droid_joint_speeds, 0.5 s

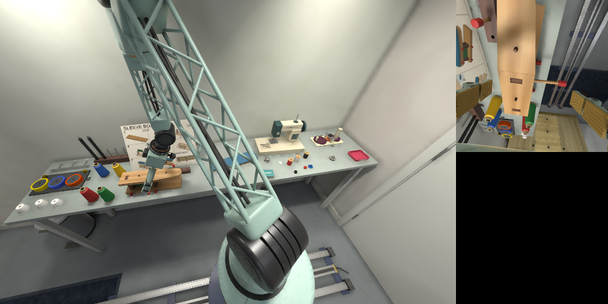R joints 12 42 132 -66 -28 9, 696 8 138, 35 36 -86, -72 70 0, 175. Torso joints 218. Base. Camera 30 146 850, 44 -56 -70, -79 -61 0

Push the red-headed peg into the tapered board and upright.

[-0.03, 0.10, -0.03, 0.14, -0.01, -0.12, 0.00, 0.000, 0.000, 0.000, 0.000]
